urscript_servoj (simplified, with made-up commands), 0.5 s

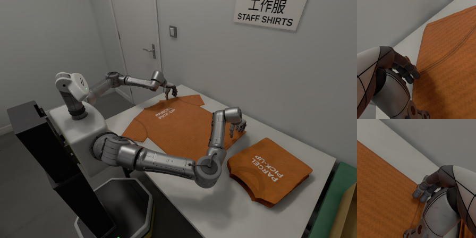R joints 53 69 -42 94 63 -67 35, 738 -443 45, 0 0 -100, 100 0 0, 61, tips 12 12 134, 25 89 135, 6 90 135, -11 90 131. L joints 74 50 -68 101 52 -75 70, 746 150 42, 0 0 -100, -100 0 0, 61, tips 12 -12 134, 24 -90 135, 6 -89 135, -11 -90 131. Torso joints 534. Base. Camera -52 -774 792, 53 57 -63, 72 -70 -2
right: servoj([0.9206, 1.2105, -0.7407, 1.6324, 1.1007, -1.1621, 0.6070])
right: rq_move(104)
right: set_thumb([0.012, 0.012, 0.134])
right: set_index([0.025, 0.089, 0.135])
right: set_middle([0.006, 0.090, 0.135])
right: set_ring([-0.011, 0.090, 0.131])
left: servoj([1.2978, 0.8725, -1.1874, 1.7695, 0.9082, -1.3162, 1.2252])
left: rq_move(105)
left: set_thumb([0.012, -0.012, 0.134])
left: set_index([0.024, -0.090, 0.135])
left: set_middle([0.006, -0.089, 0.135])
left: set_ring([-0.011, -0.090, 0.131])
set_torso([0.534])
set_base([0.000, 0.000, 0.0000])

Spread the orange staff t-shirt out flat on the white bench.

right: servoj([0.9155, 1.2092, -0.7413, 1.6316, 1.0967, -1.1567, 0.6082])
right: rq_move(105)
right: set_thumb([0.013, 0.012, 0.134])
right: set_middle([0.006, 0.089, 0.135])
left: servoj([1.2933, 0.8744, -1.1875, 1.7726, 0.9044, -1.3141, 1.2266])
left: rq_move(104)
left: set_thumb([0.013, -0.012, 0.134])
